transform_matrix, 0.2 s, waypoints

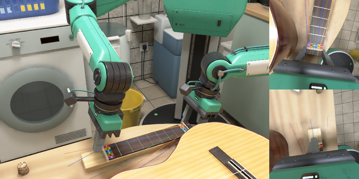R 782 -188 58, 17 -19 -97, -74 -67 0, 0. L 589 35 24, 17 -20 -96, -77 -64 0, 56. Camera 1240 54 566, -80 -25 -54, -30 96 0
right matrix: 0.651 -0.739 0.174 0.782 -0.714 -0.674 -0.188 -0.188 0.256 -0.002 -0.967 0.058; gripper: 0.000
left matrix: 0.619 -0.766 0.172 0.589 -0.739 -0.642 -0.202 0.035 0.265 -0.003 -0.964 0.024; gripper: 0.056

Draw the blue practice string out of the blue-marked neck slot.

right matrix: 0.669 -0.722 0.178 0.787 -0.698 -0.692 -0.184 -0.183 0.256 -0.001 -0.967 0.061
left matrix: 0.619 -0.767 0.171 0.589 -0.739 -0.642 -0.202 0.036 0.265 -0.002 -0.964 0.024; gripper: 0.046
